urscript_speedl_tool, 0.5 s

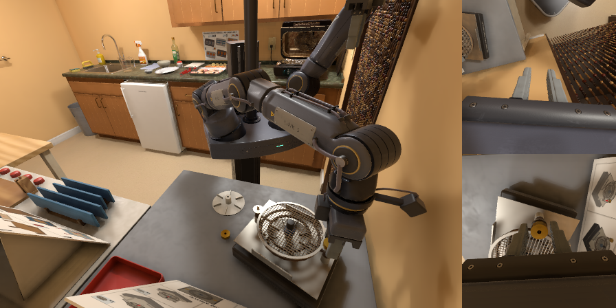R 181 403 255, 0 100 0, -30 0 -95, 34. L 314 86 617, 0 100 0, 64 0 77, 24. Base. Camera 539, -3 56 83, 100 6 0

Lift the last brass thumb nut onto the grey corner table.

speedl(in_tool([-0.002, 0.000, -0.001, -0.01, 0.02, 0.04]), a=5) # right
rq_move(255) # right
speedl(in_tool([0.000, 0.000, 0.000, 0.00, 0.00, 0.00]), a=5) # left
rq_move(199) # left
set_base([0.000, 0.000, 0.000])
